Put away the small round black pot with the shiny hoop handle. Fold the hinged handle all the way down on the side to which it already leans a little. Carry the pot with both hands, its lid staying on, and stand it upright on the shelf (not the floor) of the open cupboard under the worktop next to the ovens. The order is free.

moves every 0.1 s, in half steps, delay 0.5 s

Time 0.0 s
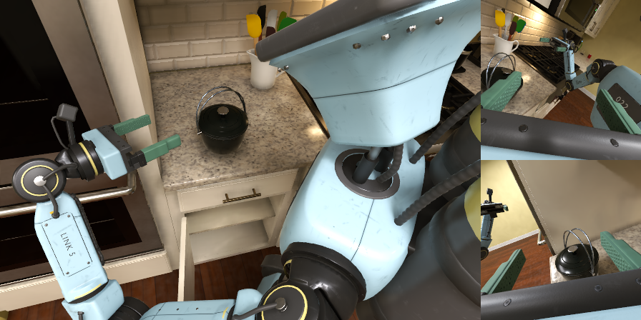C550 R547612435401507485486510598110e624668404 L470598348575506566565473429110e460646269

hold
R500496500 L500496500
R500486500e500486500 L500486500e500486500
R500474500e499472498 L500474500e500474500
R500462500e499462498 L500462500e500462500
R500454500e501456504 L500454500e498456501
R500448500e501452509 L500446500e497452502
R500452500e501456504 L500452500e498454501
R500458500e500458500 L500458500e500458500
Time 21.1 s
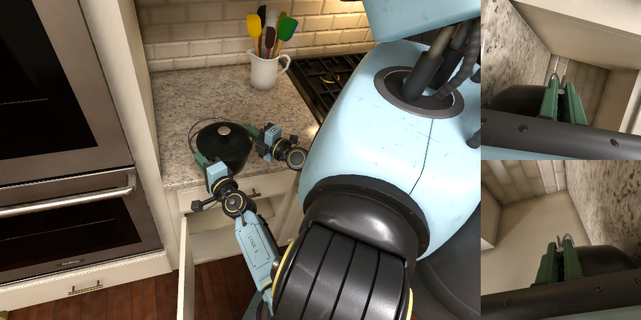C550 R514658417426510566508599493010e612635334 L480660382443513581491401509010e535646268

R492486460502478506500 L515490441505484504500
R492490450501474504500 L515492431501480502500
R492492440499474503500 L514494425501482502500
R496494437499478503500 L514496425501486502500
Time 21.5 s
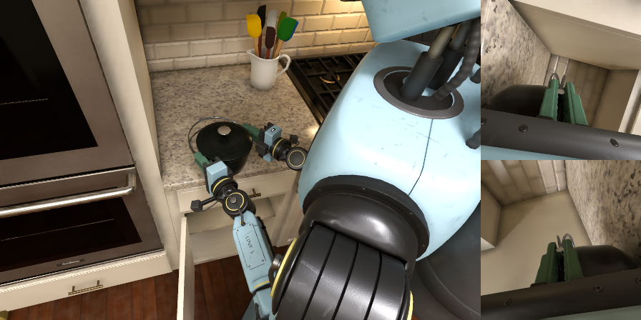C550 R514658417425510566507600493010e613635336 L480659382443512581492401509010e535646267

R497492436501484504500 L514496425501488502500
R501492434501488504500 L514496425501490502500
R503492434 L512496429501494502500
R506494438499496503500 L509496433500496500500
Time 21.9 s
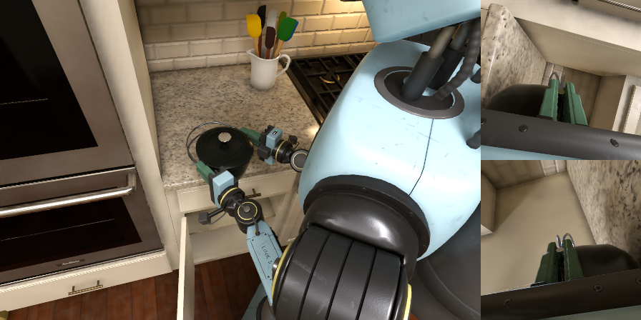C550 R512657408415508553507600495010e624634345 L483659369433510574492401506010e546644258

R505492443499496503500 L508496438499496503500
R505492448 L507496444499496503500
R505494455499498503500 L507498451
R504494461499498503500e509490492 L505498458
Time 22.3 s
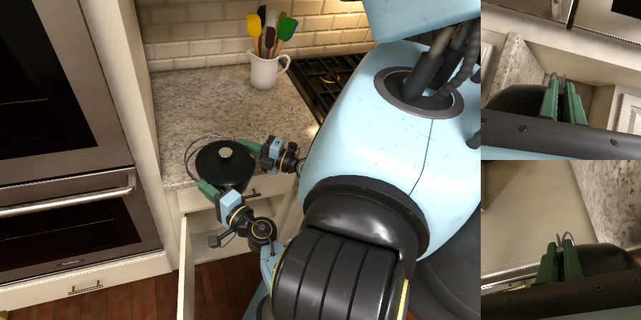C550 R511657394410508543507600496010e629631344 L486658353428509568492400505010e550641245

R503494469e508494497 L505498465
R503494476e506494498 L503496473499498503500
R504494488e503496501 L501496484
R502494496e501500502 L501496494
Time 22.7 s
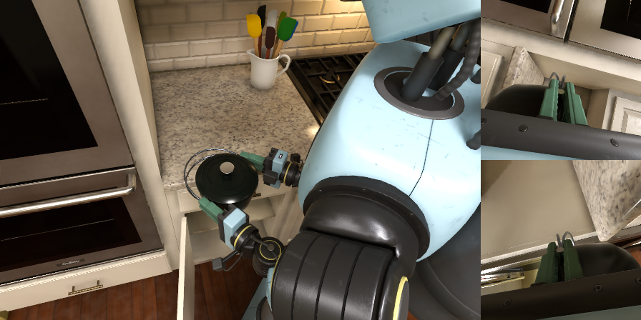C550 R512657381409508542507600497010e631628340 L488658340426509567492400505010e550638234

Re502502503
hold
hold
R502496499 L501500497
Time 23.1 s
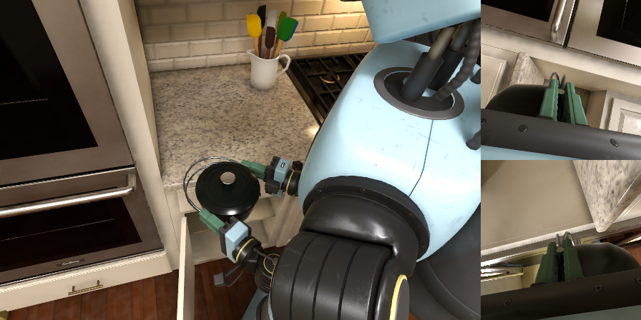C550 R513657376409508541507600497010e632627338 L489658334426509566492400505010e549635229

R502502499e502508503 L501506497e502508499
R501510502e502516503 L501512497e503516501
R501516502e504524502 L502518499e503524501
R501522502e504528502 L502524499e500530500
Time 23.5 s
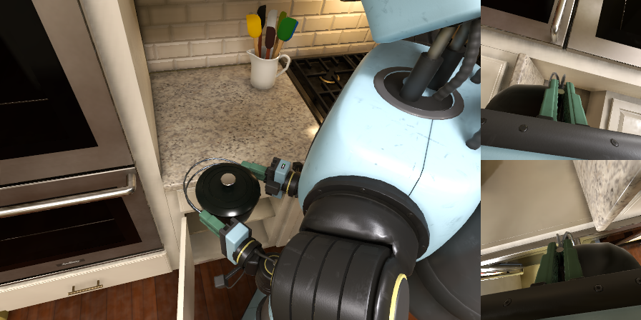C550 R513657375409508541507600497010e632627338 L489658334426509566492400505010e549635229

R503528501e503534501 L502530499e499536498
R502534499e502540503 L501536497e499540498
R502540499e502544506 L499542498e499542498
R500546500e500544507 L499548498e496542501
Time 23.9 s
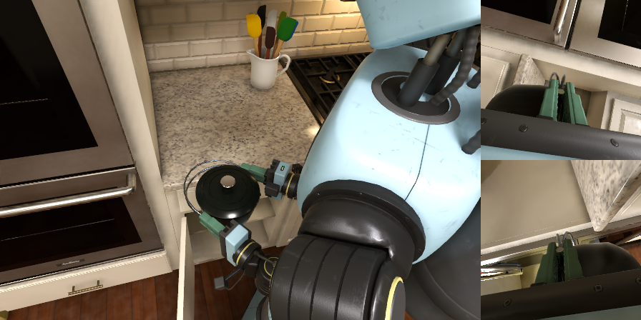C550 R513660375409508541507600497010e632630338 L489662334425509566492400505010e549638229

R501542502e501542509 L502544499e496540501
R503534501499498503500e503540505 L502538499e500538500
R503532501e503538501 L502534499e502540499
R502534499e503540501 L501534497e502540499
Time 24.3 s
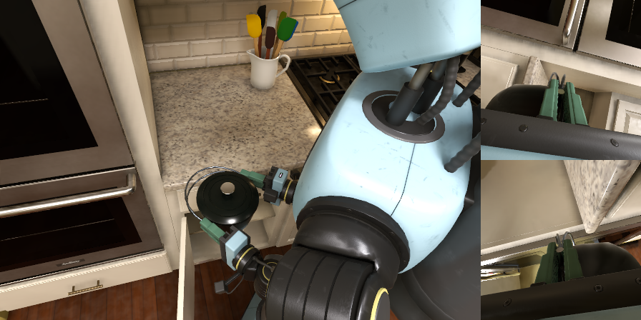C550 R513671375409508541507600497010e632639339 L489672334426509566492400505010e549647229

R502534499e502540503 L501536497e501540497
R503534501e503540505 L501538497e499540498
R503536501e503540505 L502538499e499540498
R503534501e502540503 L501536497e499540498
